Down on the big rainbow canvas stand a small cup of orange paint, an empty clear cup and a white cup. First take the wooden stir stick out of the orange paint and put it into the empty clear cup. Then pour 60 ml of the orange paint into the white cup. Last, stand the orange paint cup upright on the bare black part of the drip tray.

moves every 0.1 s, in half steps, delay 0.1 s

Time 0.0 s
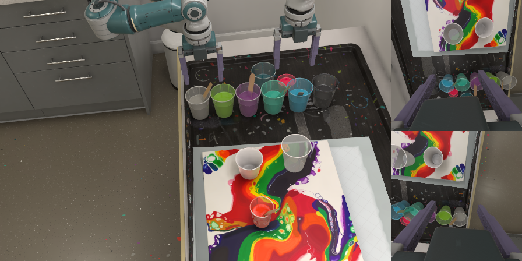C551 R487704459500600500400500495080e433652465 L547698461500600500400500495080e581646505

hold
E507498
E527494
E555487
E587480
E616473
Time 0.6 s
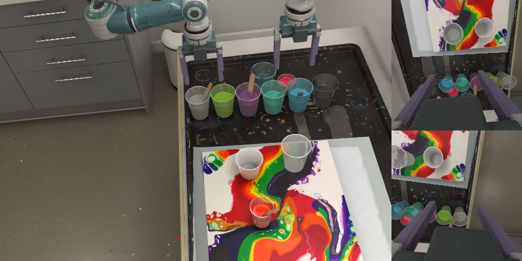C551 R487704459500600500400500495080e433652465 L547698461500600500400500495080e581646505

E639468
E653464
E659463
E656464
E645467
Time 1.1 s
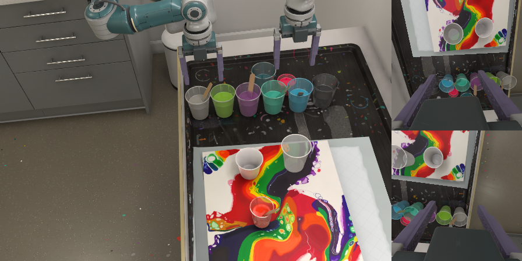C551 R487704459500600500400500495080e433652465 L547698461500600500400500495080e581646505

E626471
E598477
E565485
hold
hold
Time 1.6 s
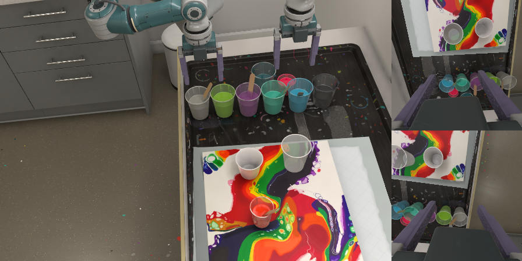C551 R487704459500600500400500495080e433652465 L547698461500600500400500495080e581646505

hold
hold
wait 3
R495488489496496498500 L494500485496496498462
R488474474490490497500 L486500463492492499500
R478454452483482497500 L475500434483486497500
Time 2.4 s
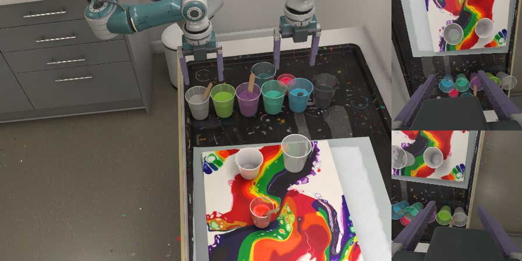C551 R487703458501600499400501495080e432651465 L547698460500600499400500495080e580646504

R472440437478478496500 L470500413478482496500
R467430427474474494500 L465500400475478496500
R466428426474472494500e455472503 L464500395472478495500
R467428427474474494500e467492502 L463498394471476494500
R469434433475476496500e474506502 L464498395471476494500
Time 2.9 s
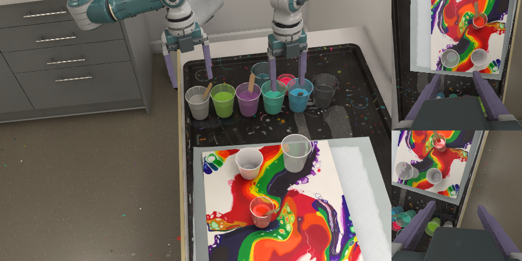C551 R480688443507598481403502475080e423643464 L540698439505598483402501479056e573647491

R477450448480482497500e481508501 L463496394472476495500
R484466465486488498500e488508501 L463498394472478495500
R493482483492494499500e497506500 L464498395472478495500
L464498395471478494500
L466496399471478494500
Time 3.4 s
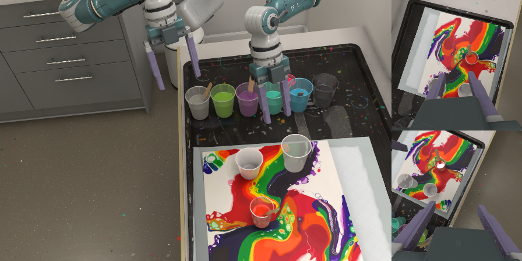C551 R475677432513594469408500462080e419645465 L531698414515592464408499460042e557647478

L468496407474480494500
L476496429480484497500
L482496451486490498500
L492498476492494499500
L497500490
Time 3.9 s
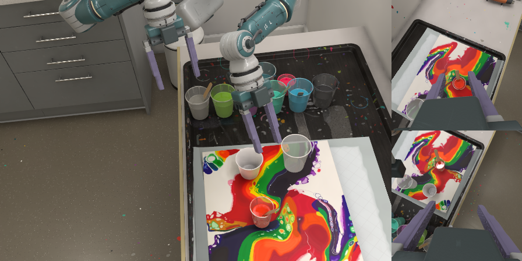C551 R475677432513594468408500462080e419645465 L524697394525584451415494447042e538648470

hold
hold
R499500498
R499504498e500502500 L500502500e503500500
R500510500e500510500 L500510500e503508500
R500522500e500522500 L500522500e503520500
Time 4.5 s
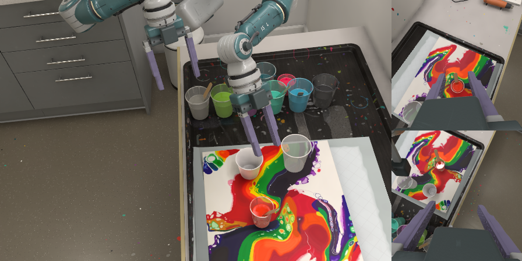C551 R475677432513594468408500461080e419645465 L524697393526583450416494446042e537649470

R500534500e502534499 L500534500e503534500
R500546500e500544500 L500546500e503542500
R500554500e498550501 L500554500e503550500
R500556500e498552501 L500554500e500552500
R500552500e500552500 L500552500e500552500
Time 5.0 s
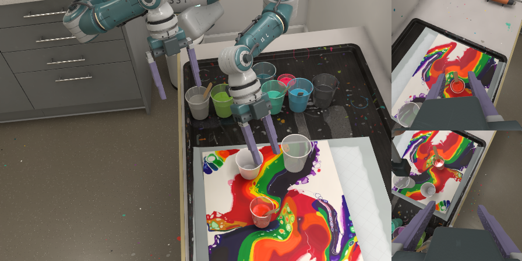C551 R475686432513594468408500462080e419654465 L524706393525583450416493446042e538657470

R500550500e500550500 L500550500e501550502
R500550500e500550500 L500550500e503550500
R500552500e500550500 L500552500e503552500
R500550500e500550500 L500550500e500550500
R500548500e500548500 L500548500e500548500
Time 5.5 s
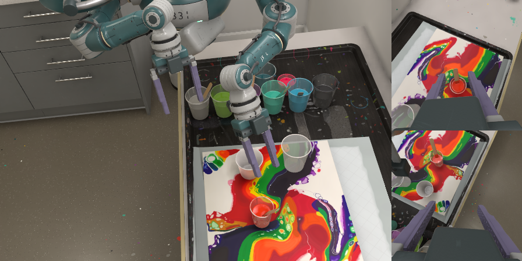C551 R475700432513594468408500462080e419667465 L524719393525583450416493446042e538670470

R500548500e500550500 L500548500e500550500
R500550500e500550500 L500550500e503550500
R500550500e500550500 L500550500e503550500
R500550500e500550500 L500550500e501550502
R500546500e500548500 L500548500e500548500
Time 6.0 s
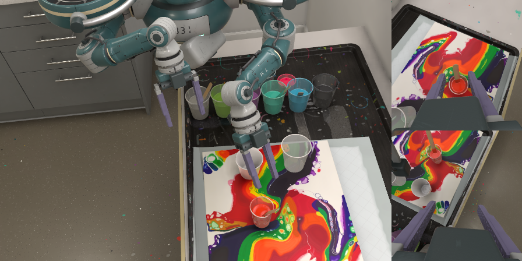C551 R475712432513594468408500462080e419679465 L524732393525583450416493446042e538682470

R500548500e500548500 L500548500e500548500
R501542502e503546500 L500542500e500546500
R500532500e503538500 L500532500e502538499
R500520500e504524499 L500520500e504524499
hold
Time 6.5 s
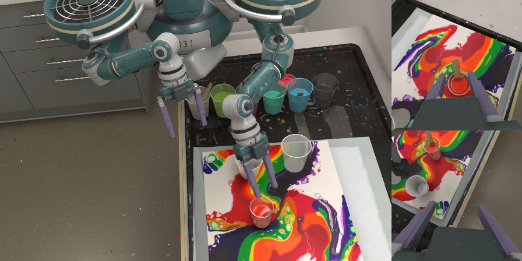C551 R475723432513594468408500461080e419692465 L524743393526583450416494446042e538695470

hold
hold
hold
hold
L503510490492500496500
L509518481483500490500
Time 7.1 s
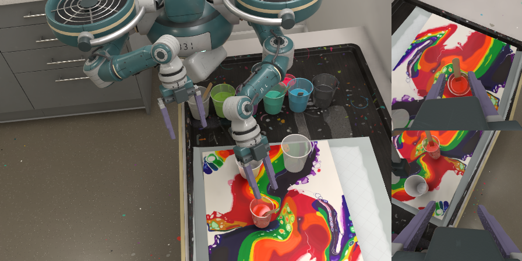C551 R475724432513594468408500462080e419692465 L524744393525583450416493446042e538695470

L516528471475498486500
L518532467473498487500
L517532468480500490500
L515530472488500494500
L512524479
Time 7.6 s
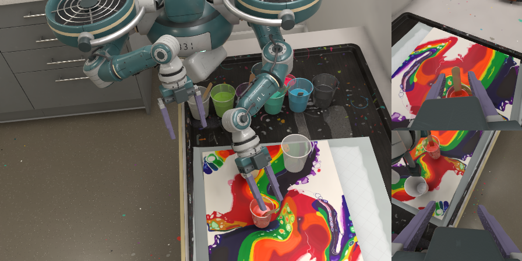C551 R475724432513594468408500462080e419692465 L527750386533570437416492447042e537701470

L508516484
L504508492
hold
hold
L502500499500500500497
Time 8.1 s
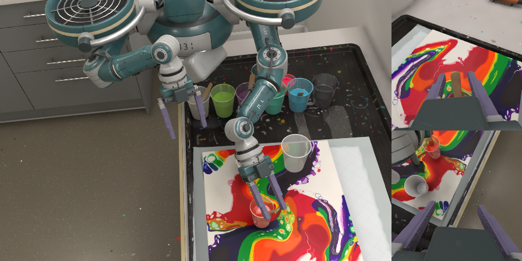C551 R475724432513594468408500462080e419692465 L529753383534569436416492447042e534703470

hold
hold
L500500500500500500497
hold
L500500500500500500497
